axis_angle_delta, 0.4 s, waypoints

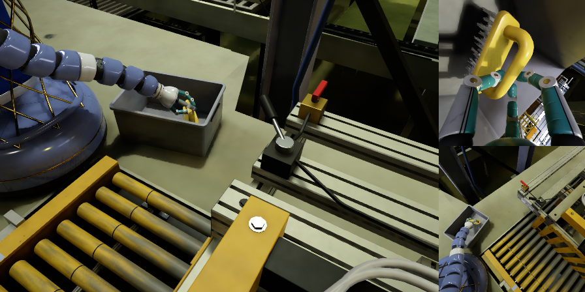R 494 428 120, 59 53 -61, 45 41 80, 19, tips 0 -21 147, 13 8 145, -14 9 145. Camera 1136 -443 935, -36 63 -69, 86 52 2

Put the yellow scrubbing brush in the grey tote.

position: 0.0 -0.1 -3.6; rotation: -0.33 0.90 0.29 0.7; gripper: 0.4; thumb: 0.0 0.8 -0.3; index: 0.0 -0.5 -0.1; middle: 0.0 -0.5 -0.1
